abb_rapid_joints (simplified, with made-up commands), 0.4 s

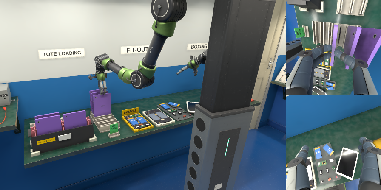R joints 15 -6 117 48 -79 73, 556 -242 1118, 65 -4 -76, -13 -99 -5, 126, tips 0 -75 146, 12 74 147, -12 74 147. L joints 26 16 88 11 -74 160, 546 438 1031, -16 -2 -99, 98 11 -16, 5, tips 0 11 142, 12 -12 144, -12 -12 144. Torso joints 831. Base. Camera -756 679 1542, 86 -36 -37, -37 -93 3
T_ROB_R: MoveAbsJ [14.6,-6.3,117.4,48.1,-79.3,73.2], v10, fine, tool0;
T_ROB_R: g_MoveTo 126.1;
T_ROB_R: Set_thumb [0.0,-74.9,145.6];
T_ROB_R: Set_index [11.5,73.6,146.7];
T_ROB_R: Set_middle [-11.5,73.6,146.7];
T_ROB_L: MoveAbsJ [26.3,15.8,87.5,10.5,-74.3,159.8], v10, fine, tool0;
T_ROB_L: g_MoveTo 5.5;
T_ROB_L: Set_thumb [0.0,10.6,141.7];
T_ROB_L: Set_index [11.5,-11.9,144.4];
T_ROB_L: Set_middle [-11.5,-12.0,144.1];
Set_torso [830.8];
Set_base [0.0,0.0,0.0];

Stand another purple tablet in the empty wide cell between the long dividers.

T_ROB_L: MoveAbsJ [26.3,15.7,86.0,10.6,-72.7,159.5], v30, fine, tool0;
T_ROB_L: g_MoveTo 19.9;
T_ROB_L: Set_thumb [0.0,20.3,146.3];
T_ROB_L: Set_index [11.5,-17.4,146.6];
T_ROB_L: Set_middle [-11.5,-17.3,146.9];
Set_base [0.0,0.1,0.0];
